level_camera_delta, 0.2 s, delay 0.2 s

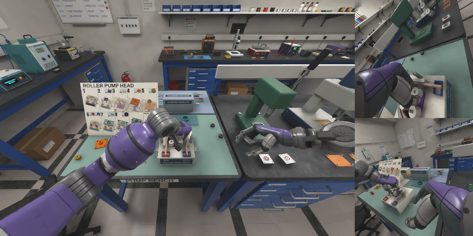R 237 360 251, -68 71 -19, -27 0 96, 26, tips 15 18 124, 15 75 125, 6 44 74, -10 40 66. L 15 439 342, -12 98 13, -73 0 -69, 10, tips 15 -29 124, 16 -62 126, 6 -45 63, -10 -43 55. Base. Head 0 41. Camera 545, 0 66 75, 100 0 0

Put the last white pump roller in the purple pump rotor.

Rt500500500i500500500m500500500r500500500 L500510500500500500490t502488497i502511497m500500500r500500500 B500500500
